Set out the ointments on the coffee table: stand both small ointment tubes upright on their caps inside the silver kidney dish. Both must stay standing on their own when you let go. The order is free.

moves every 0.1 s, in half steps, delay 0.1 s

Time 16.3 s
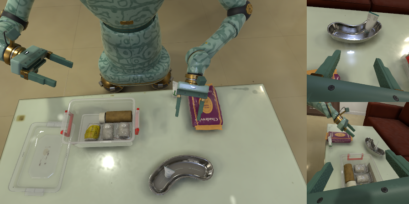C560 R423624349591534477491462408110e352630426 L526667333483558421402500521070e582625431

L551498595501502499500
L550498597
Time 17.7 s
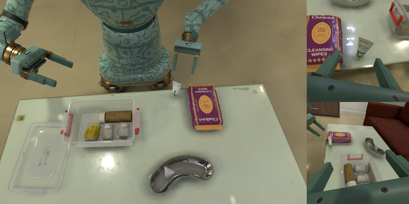C560 R423624349591535477491462408110e352630426 L523671388481561423403501525070e588608468

hold
hold
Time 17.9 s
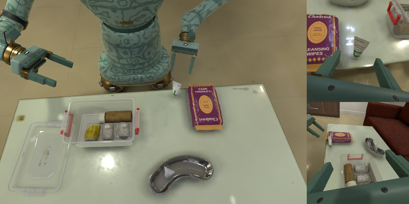C560 R423624349591535477491462408110e352630426 L522671388481561423403501525070e587609468

hold
hold
hold
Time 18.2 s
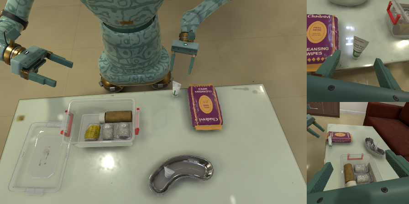C560 R423624349591535477491462408110e352630426 L522671388480561423403500525070e587609468

L501500501
L503502503
hold
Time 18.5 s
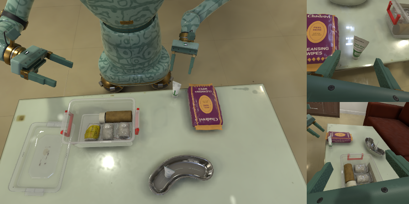C560 R423624349591535477491462408110e352630426 L522671388480561423403500525070e587609468

hold
L500498500
hold
L499504493
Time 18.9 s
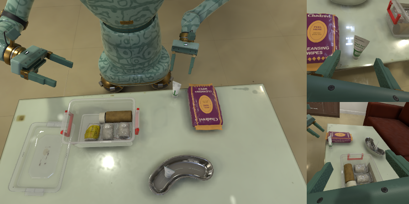C560 R423624349591535477491462408110e352630426 L522671388480561423403500525070e588609469

L495510483
L490522470
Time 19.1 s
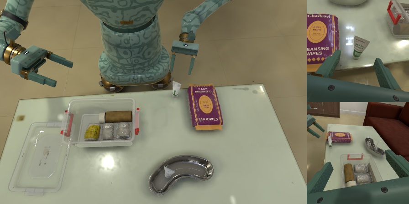C560 R423624349591535477491462408110e352630426 L522672386480561423403500525070e587610468

L486530457500500500494
L485536450
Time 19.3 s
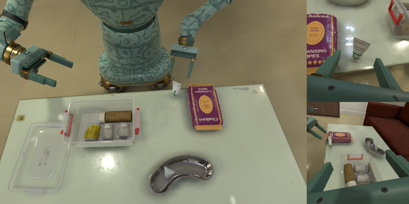C560 R423624349591535477491462408110e352630426 L521675383480561423403500525069e586613467

L486536452503500500496
L489530460
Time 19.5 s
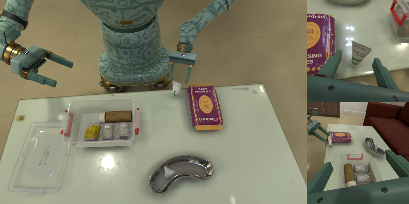C560 R423624349591535477491462408110e352630426 L519680377481561424403500525060e582621462

L492524469500500500500
L496516479
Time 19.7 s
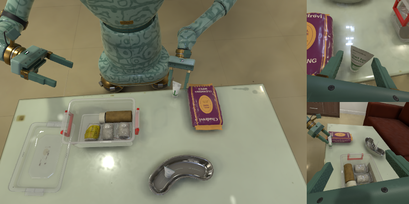C560 R423624349591535477491462408110e352630426 L518682374481562424403500525060e581622461

L497510486
hold
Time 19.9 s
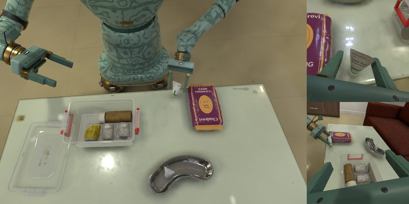C560 R423624349591535477491462408110e352630426 L518683372481561423403500525060e579625459

hold
hold
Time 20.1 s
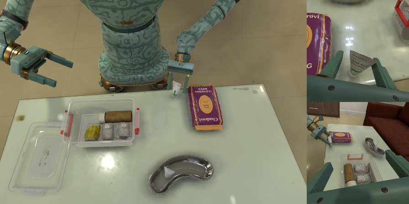C560 R423624349591535477491462408110e352630426 L518684371481561424403500525060e579625459

L500500500500500500470
hold
hold
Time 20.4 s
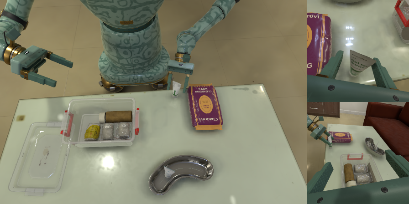C560 R423624349591535477491462408110e352630426 L518684371481562424403500525055e579625459

hold
hold
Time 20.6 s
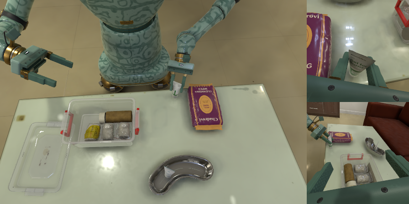C560 R423624349591535477491462408110e352630426 L518684371480562424403500525035e579625459

L500498503500500500494
hold
hold
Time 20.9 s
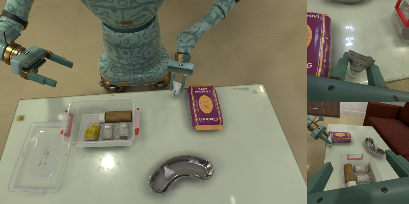C560 R423624349591535477491462408110e352630426 L518684371480562424403500525035e579625459

hold
L500488497
L500474494
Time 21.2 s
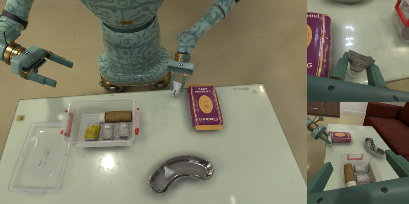C560 R423624349591535477491462408110e352630426 L518684371480562424403500525035e579625459

L502452487
L503434477
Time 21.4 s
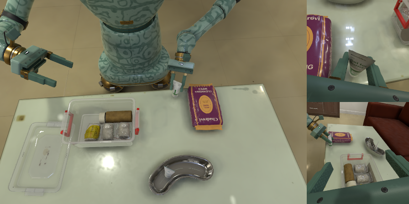C560 R423624349591535477491462408110e352630426 L518681371481562424403500525035e580624458

L505424456
L506426435
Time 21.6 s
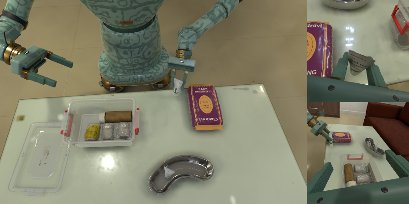C560 R423624349591535477491462408110e352630426 L518675369480562424403500525035e582623456

L508442417
L508460405
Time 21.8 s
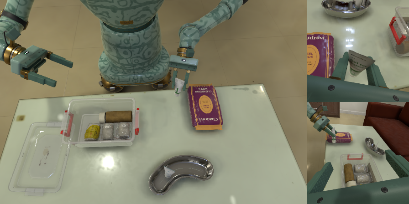C560 R423624349591535477491462408110e352630426 L519667362480562424403500525035e584622450

L510480398
L510492395
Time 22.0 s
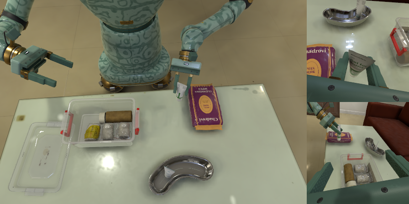C560 R423624349591535477491462408110e352630426 L519663353480562424403500525035e584623442

L511498397499498501500
L511498397e475514429
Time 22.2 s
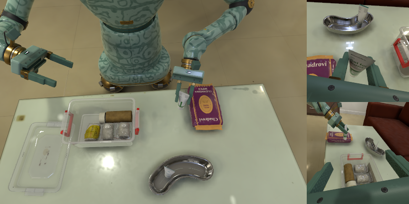C560 R423624349591535477491462408110e352630426 L520663342480562424403501525035e583624434

L511500397e474512428
L512500395e473506426
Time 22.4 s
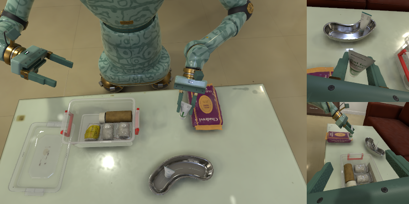C560 R423624349591535477491462408110e352630426 L521662331481561423403500525035e581626426

L511502397e470500426
L511504397e467496426
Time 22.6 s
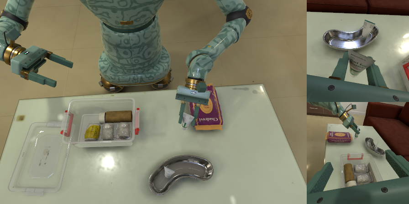C560 R423624349591535477491462408110e352631425 L523663319481561423403500525035e578627419

L511510400e463494427
L511516405e460492430
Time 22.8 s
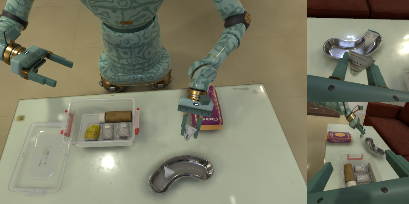C560 R423624349591535477491462408110e352630425 L523663308481561423403500525035e574626411

L509522421
L506526438
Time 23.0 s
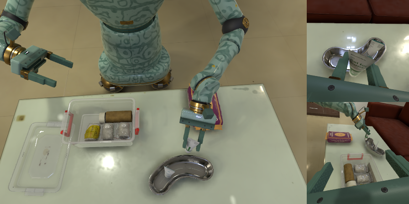C560 R423624349591535477491462408110e352630426 L525665296481561423403500525035e568625400

L506526460
L504518479500498500500
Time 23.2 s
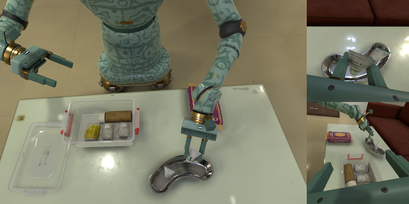C560 R423624349591535477491462408110e352630426 L525667291481561423403500525035e567624398

L501512493
L500504500500500500500
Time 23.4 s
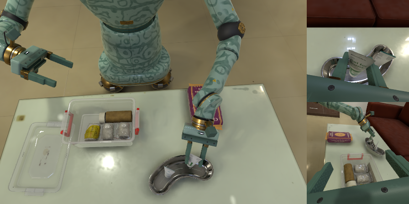C560 R423624349591535477491462408110e352630426 L526669288481561423403500524035e565624396

hold
hold
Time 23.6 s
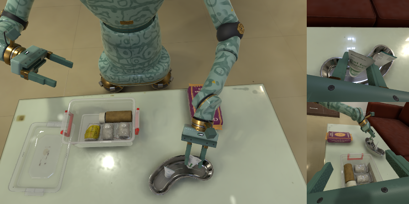C560 R423624349591535477491462408110e352630426 L525670288481561423403500524035e564624395

L500510500
L501524501
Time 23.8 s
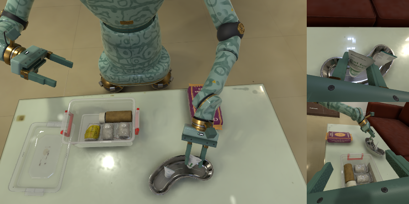C560 R423624349591535477491462408110e352630426 L526670288481561423403500524035e564624396

L501540501
L503548503
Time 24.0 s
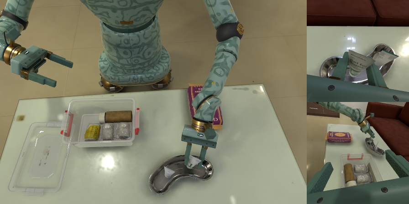C560 R423624349591535477491462408110e352630426 L526672288481561423403500524035e564625395

L500546503
L500536503
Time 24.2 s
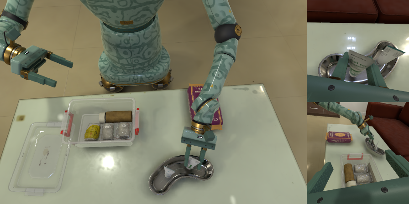C560 R423624349591535477491462408110e352630426 L526678288481561423403500524035e562626395

L501524501
L501514501
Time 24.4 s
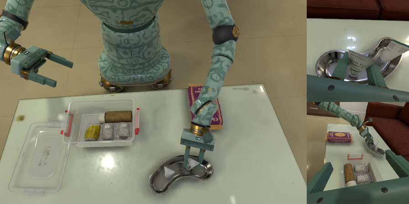C560 R423624349591535477491462408110e352630426 L526682288481561423403500524035e560627395

hold
hold
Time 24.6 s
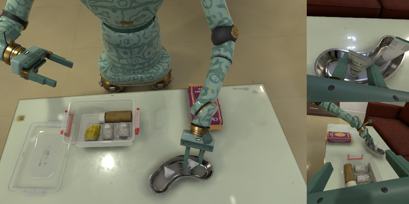C560 R423624349591535477491462408110e352630426 L526683288481561423403500524035e560627395

L500504503503500500500
hold
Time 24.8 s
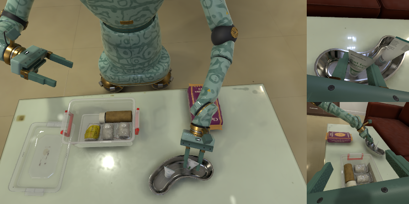C560 R423624349591535477491462408110e352630426 L526683288481561423403500524035e560627395

hold
L500498500500500500500
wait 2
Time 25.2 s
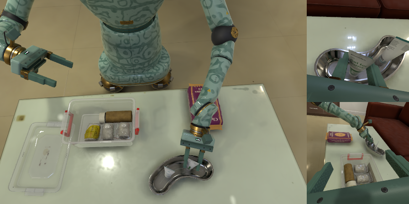C560 R423624349591535477491462408110e352630426 L526683288481561423403500524035e560627395

hold
L500500500500500500522
hold
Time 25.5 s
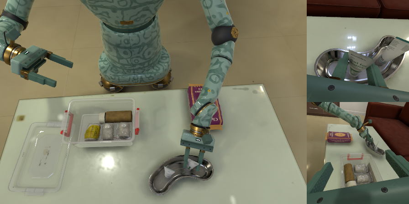C560 R423624349591535477491462408110e352630426 L526683288481561423403500524035e560627395

hold
hold
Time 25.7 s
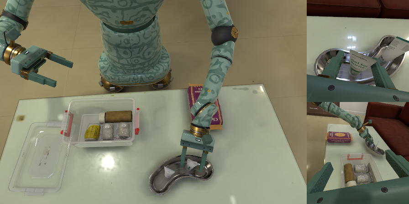C560 R423624349591535477491462408110e352630426 L526684288481562424403500524057e559627394

L500496503
L503494509
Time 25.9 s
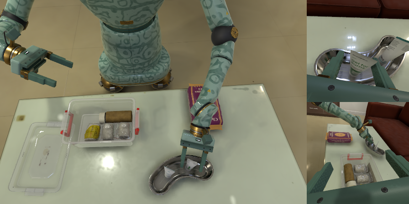C560 R423624349591535477491462408110e352630426 L526684288481561424403500524057e559627394

L504490518
L508476534
